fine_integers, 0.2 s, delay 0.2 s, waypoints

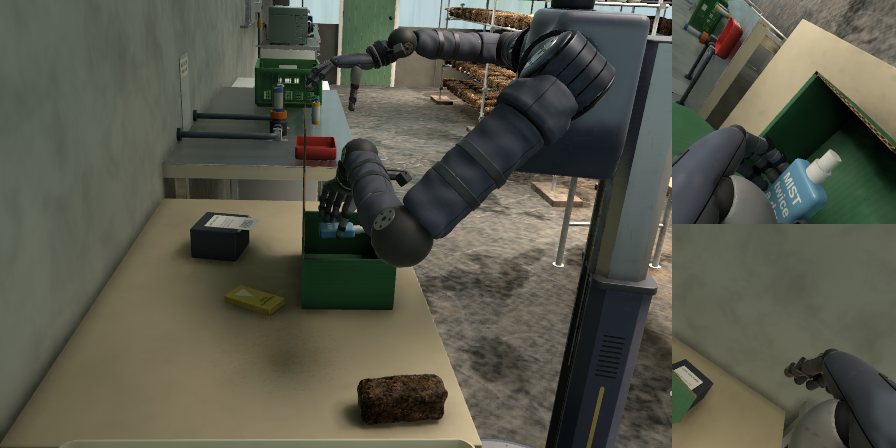R 546 -317 1153, 38 19 -91, 86 29 42, 96, tips 15 -12 123, 21 106 124, 4 106 125, -13 107 122, -28 104 102. L 457 -57 911, 22 3 -98, -27 96 -3, 43, tips 15 -15 124, 21 -74 125, 4 -74 125, -13 -73 122, -27 -70 109. Base. Camera 196 1180 1406, 20 -91 -36, -97 -23 4
54644,-31717,115312,16716,23498,5599,9600,1496,-1206,12306,2110,10566,12423,396,10634,12532,-1253,10670,12162,-2815,10437,10222,45688,-5654,91053,-3981,28914,58,4316,1538,-1541,12421,2119,-7361,12540,400,-7353,12520,-1256,-7314,12187,-2740,-6997,10926,0,0,0

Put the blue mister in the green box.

54613,-31735,115373,16811,23408,5537,9600,1492,-1200,12307,2112,10562,12425,393,10631,12533,-1256,10666,12164,-2816,10434,10224,45914,-6628,84053,-3979,28856,32,2870,1438,-3142,12221,2088,-6349,12371,409,-6939,12423,-1238,-7185,12079,-2741,-6981,10925,3,0,0
